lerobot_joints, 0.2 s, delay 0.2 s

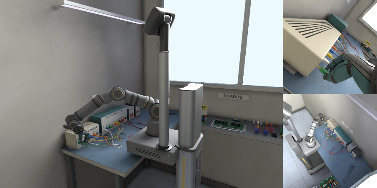R joints -34 58 13 66 -40 81 153, 478 246 52, 13 5 -99, -4 -100 -6, 6, tips 11 28 105, 17 48 106, 3 46 106. Torso joints 576. Base. Camera -428 993 625, 50 -84 -22, -86 -51 -2
{"j1.pos": -33.7, "j2.pos": 58.5, "j3.pos": 13.3, "j4.pos": 66.4, "j5.pos": -39.6, "j6.pos": 81.3, "j7.pos": 153.0, "grip.pos": 8, "thumb_x.pos": 11.0, "thumb_y.pos": 28.3, "thumb_z.pos": 105.1, "index_x.pos": 17.4, "index_y.pos": 47.8, "index_z.pos": 105.8, "middle_x.pos": 2.8, "middle_y.pos": 46.4, "middle_z.pos": 105.6, "t1.pos": 576.5, "forward.pos": 0.0, "left.pos": 0.0, "turn_left.pos": 0.0}

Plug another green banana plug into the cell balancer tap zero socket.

{"j1.pos": -33.6, "j2.pos": 59.4, "j3.pos": 13.1, "j4.pos": 64.5, "j5.pos": -39.7, "j6.pos": 81.7, "j7.pos": 152.2, "grip.pos": 0, "thumb_x.pos": 15.1, "thumb_y.pos": 51.6, "thumb_z.pos": 95.9, "index_x.pos": 17.1, "index_y.pos": 32.0, "index_z.pos": 99.8, "middle_x.pos": 3.7, "middle_y.pos": 38.6, "middle_z.pos": 101.7, "t1.pos": 576.5, "forward.pos": 0.0, "left.pos": 0.0, "turn_left.pos": 0.0}
